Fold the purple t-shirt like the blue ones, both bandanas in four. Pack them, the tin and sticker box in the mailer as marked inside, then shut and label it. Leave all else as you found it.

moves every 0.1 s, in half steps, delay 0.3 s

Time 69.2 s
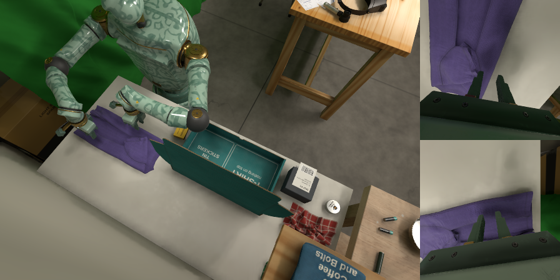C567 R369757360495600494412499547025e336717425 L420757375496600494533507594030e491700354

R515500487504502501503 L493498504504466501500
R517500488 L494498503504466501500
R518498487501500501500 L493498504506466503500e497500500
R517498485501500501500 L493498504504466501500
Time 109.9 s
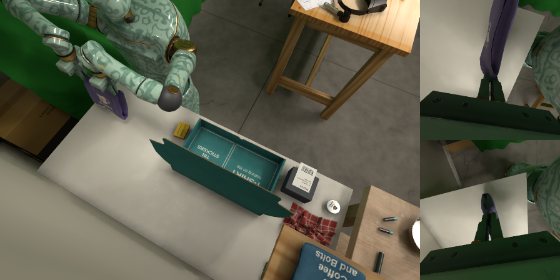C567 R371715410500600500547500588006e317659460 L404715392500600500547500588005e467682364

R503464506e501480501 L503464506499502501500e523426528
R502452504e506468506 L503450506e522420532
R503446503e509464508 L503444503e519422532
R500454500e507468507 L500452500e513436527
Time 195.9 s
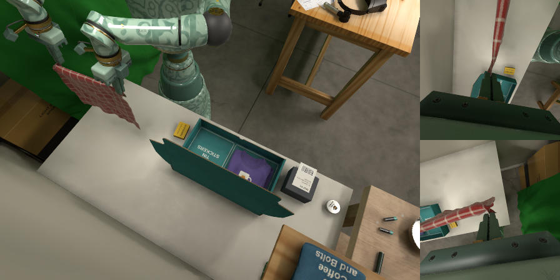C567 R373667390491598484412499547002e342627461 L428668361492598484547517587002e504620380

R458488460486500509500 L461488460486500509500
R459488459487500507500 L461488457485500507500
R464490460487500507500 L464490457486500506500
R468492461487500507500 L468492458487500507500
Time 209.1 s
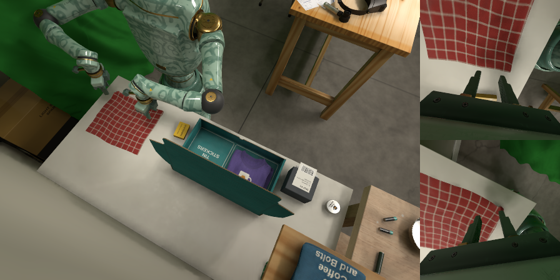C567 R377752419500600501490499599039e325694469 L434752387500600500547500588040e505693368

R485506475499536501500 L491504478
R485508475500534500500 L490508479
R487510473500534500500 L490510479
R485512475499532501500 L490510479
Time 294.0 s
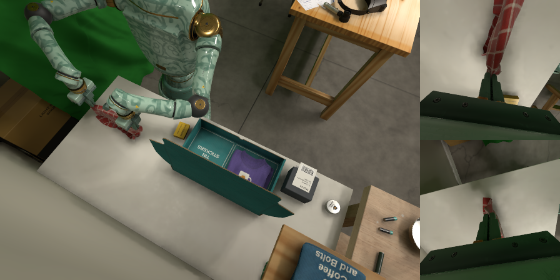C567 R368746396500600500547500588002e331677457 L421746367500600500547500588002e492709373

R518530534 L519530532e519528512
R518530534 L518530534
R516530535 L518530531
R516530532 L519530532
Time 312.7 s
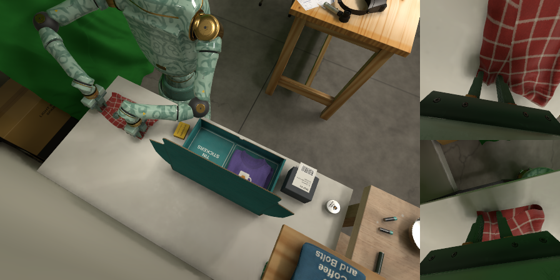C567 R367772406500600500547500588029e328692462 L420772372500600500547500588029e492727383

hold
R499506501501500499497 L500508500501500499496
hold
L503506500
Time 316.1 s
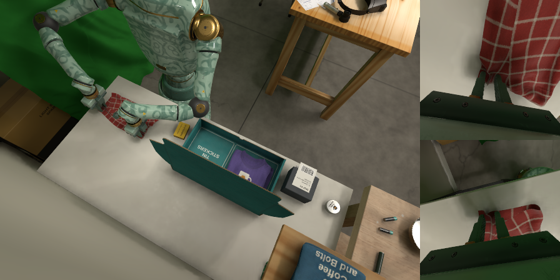C567 R368772406500600500548500588022e328692462 L420772372500600500547500588021e492727383

hold
R499506501
L500508500
hold
L501506501
R499508501
hold
hold
R499506501
L501508501
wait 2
L501506501
R499508501
hold
R499506501
L500508500
R499506501501500501496 L500508500500500500497
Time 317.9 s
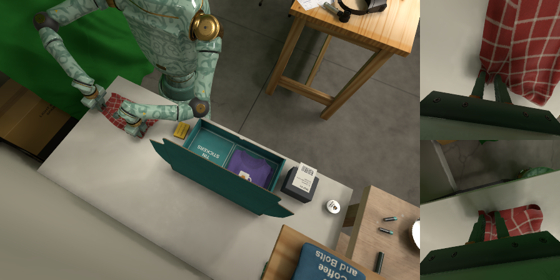C567 R368772406500600500548500588022e328692462 L420772372500600500547500588021e492727383

L501506501
R500508500
hold
R500506503500500500496 L501508501501500499496
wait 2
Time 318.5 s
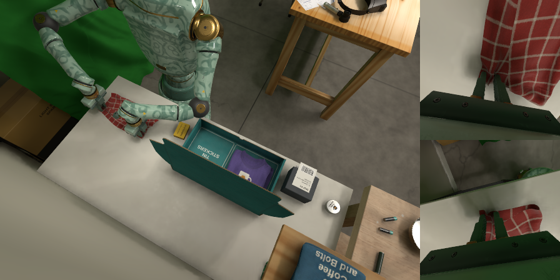C567 R367772406500600500548500588018e329692462 L420772372500600500547501588018e492727383

L501506501
R500508500501500499497 L501506501500500500497
hold
R499506501 L500506500500500500497
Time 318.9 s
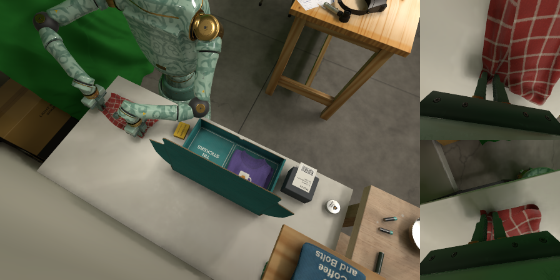C567 R368772406500600499547501588014e328692462 L420772372500600500547500588014e492727382

hold
R500506500501500501497 L500508500
hold
L503506500
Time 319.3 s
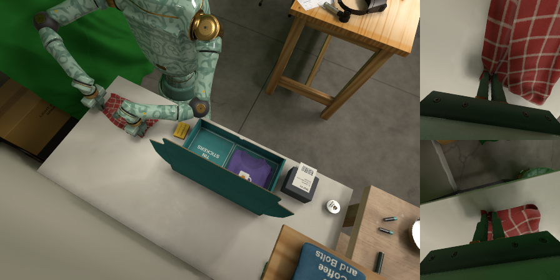C567 R367772406500600500547500588011e328692462 L420772372500600500547501588008e492727383

R499508501
R499506501500502500497 L500506500501500499497
hold
R499506501500500500505 L500508500500500500505
R500500500 L500500500
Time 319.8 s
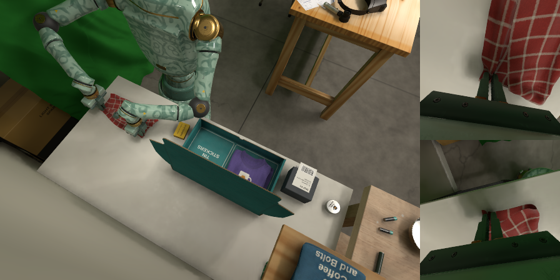C567 R367772406500600500547500588006e329692462 L420772372499600500547501588007e492727382

hold
hold
hold
hold
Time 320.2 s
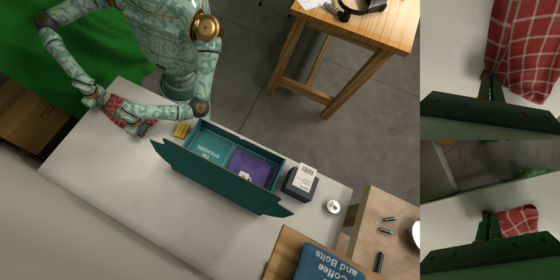C567 R367772406500600500548500588004e328692462 L420772372500600500547500588004e492727382

R500500500500500500495 L500500500500500500495
R500502500 L500502500
hold
R500504500 L501504501
hold
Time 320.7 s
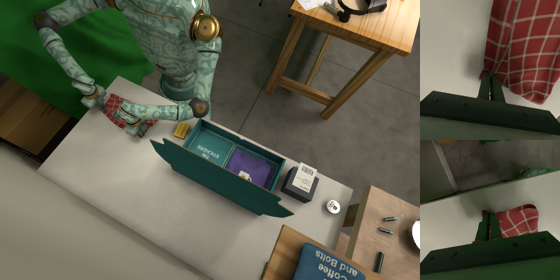C567 R367772406500600500548500588002e328692462 L420772372500600500547500588003e492727382

hold
hold
R500506500 L500506500
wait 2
R501496501 L501496501
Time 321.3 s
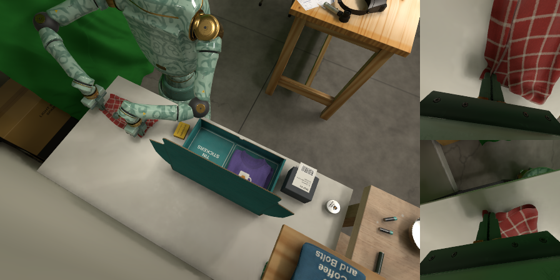C567 R367772406500600500548500588002e329692462 L420772372500600500547501588002e492727382

R500486503 L503486503
R501468501 L504468504
R503456503 L506454506501500499500
R503452503 L504448504
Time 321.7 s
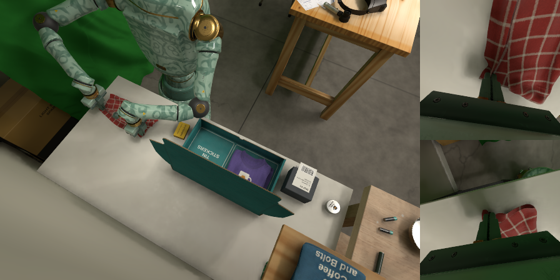C567 R367771406500600500548500588002e328692462 L420772372500600500547500588002e492727382

R503448500501500499500 L504446501
R501446496 L503446500
R501446496 L503446500
R500448494 L503446497
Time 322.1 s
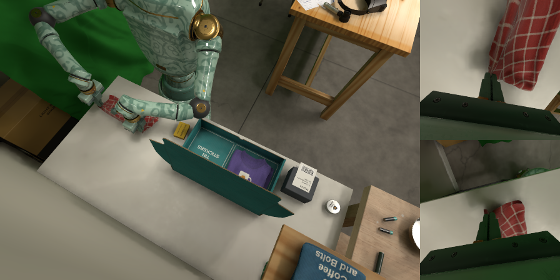C567 R368762406500600500548500588002e327687463 L421762373500600500547500588002e492721379

R500446492 L503446497e498464484
R498446490 L501446496e498466487
R498446490 L501446496
R500448489 L501448496
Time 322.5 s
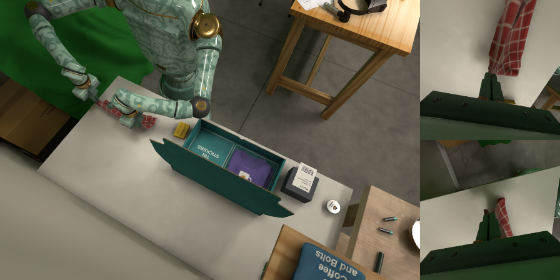C567 R368748404500600500548500588002e327678463 L422748372501600500547499588002e493711373

R498450487 L501448496
R495450487 L500448494
R494450486 L498450493
R495450485 L498452490
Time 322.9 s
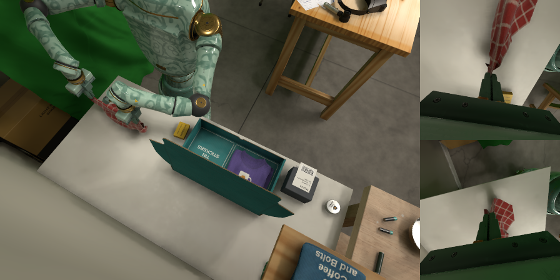C567 R368738402500600500548500588002e328673463 L422738371501600500547500588002e492704371

R495452482 L497452486
R491452480 L494452483
R490452479 L491452480
R490452476 L490452476
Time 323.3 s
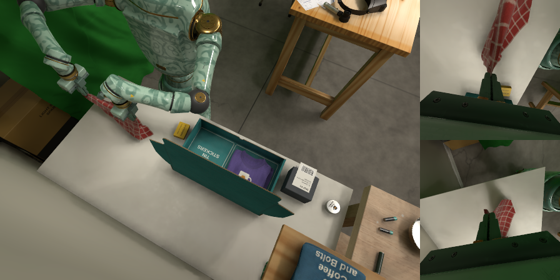C567 R366727399500600500547500588002e330667462 L422727369501600500547499588002e491694369

R490454476 L488454475
R488454475 L488456472499500501500
R488456472 L488456472
R487458471 L485456472e483458506
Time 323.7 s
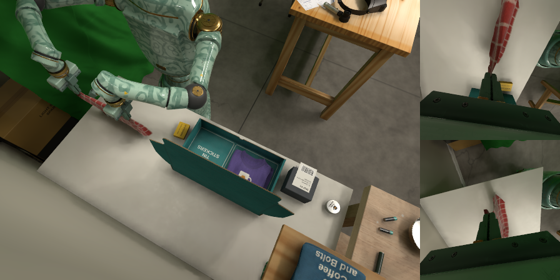C567 R364715393500600500547500588002e333661459 L419715363501600501547499588002e488683369

R487462473 L487460473e485456507
R490470479 L488468478e485468507
R494478486 L493480485
L498490493
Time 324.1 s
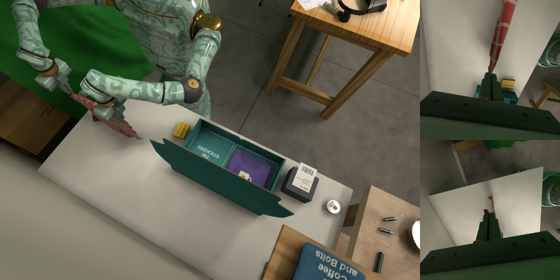C567 R361707387500600500547499588002e336658456 L416707358501600500547499588002e485677369

hold
R499500501
hold
hold
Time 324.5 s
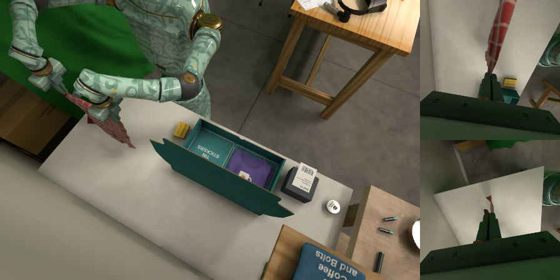C567 R360704385500600500547500588002e339656454 L415704355500600500547500588002e482672371

hold
R501498501
hold
hold
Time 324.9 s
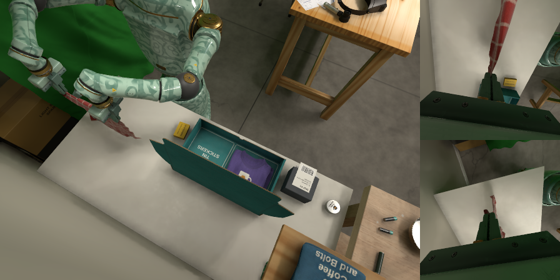C567 R360704385500600500547500588002e339656454 L415704355500600500547500588002e482672371

hold
hold
hold
hold
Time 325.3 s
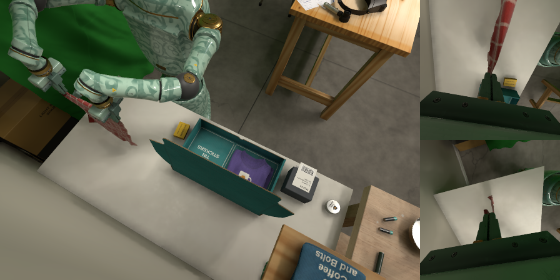C567 R360704385500600500547500588002e339656454 L415704355500600500547500588002e482672371

hold
hold
hold
hold
